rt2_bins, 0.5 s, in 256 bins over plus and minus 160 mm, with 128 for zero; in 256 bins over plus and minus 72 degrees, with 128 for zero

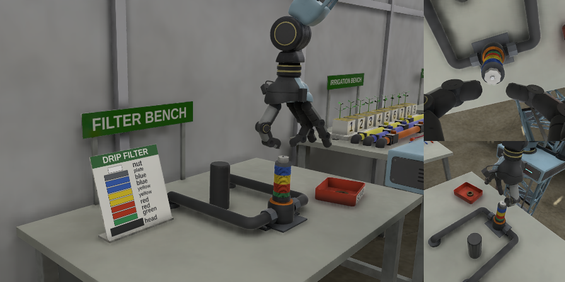R 439 228 205, 0 0 -100, -27 -96 0, 31, tips 0 -29 158, 30 115 165, 0 26 160, -30 113 166. Camera -202 1107 448, 70 -68 -21, -69 -72 1

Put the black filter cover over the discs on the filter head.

0 128 128 131 128 128 128 203 128 128 128 128 133 124 128 128 128 128 131 125
